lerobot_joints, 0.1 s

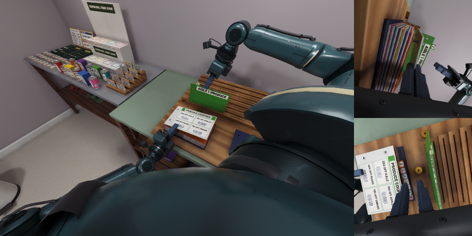R joints 82 92 -75 111 97 -81 -6, 395 -430 204, 23 16 -96, 42 -91 -5, 16. L joints 47 7 -99 89 108 27 -143, 368 -233 71, 39 -92 1, 10 5 99, 2. Torso joints 389. Base. Head -35 49. Camera 93 -45 514, 54 -38 -75, -58 -81 0
{"right_j1.pos": 81.8, "right_j2.pos": 92.0, "right_j3.pos": -74.6, "right_j4.pos": 110.6, "right_j5.pos": 97.3, "right_j6.pos": -81.3, "right_j7.pos": -5.7, "right_grip.pos": 14, "left_j1.pos": 46.8, "left_j2.pos": 7.2, "left_j3.pos": -99.5, "left_j4.pos": 88.6, "left_j5.pos": 108.3, "left_j6.pos": 26.6, "left_j7.pos": -142.9, "left_grip.pos": 1, "t1.pos": 388.9, "forward.pos": 0.0, "left.pos": 0.0, "turn_left.pos": 0.0, "pan.pos": -35.5, "tilt.pos": 48.8}

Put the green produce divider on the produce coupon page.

{"right_j1.pos": 79.7, "right_j2.pos": 99.1, "right_j3.pos": -76.2, "right_j4.pos": 109.6, "right_j5.pos": 98.5, "right_j6.pos": -75.3, "right_j7.pos": -14.0, "right_grip.pos": 14, "left_j1.pos": 46.6, "left_j2.pos": 7.5, "left_j3.pos": -99.3, "left_j4.pos": 89.0, "left_j5.pos": 108.3, "left_j6.pos": 26.7, "left_j7.pos": -142.5, "left_grip.pos": 0, "t1.pos": 388.9, "forward.pos": 0.0, "left.pos": 0.0, "turn_left.pos": 0.0, "pan.pos": -35.4, "tilt.pos": 48.8}
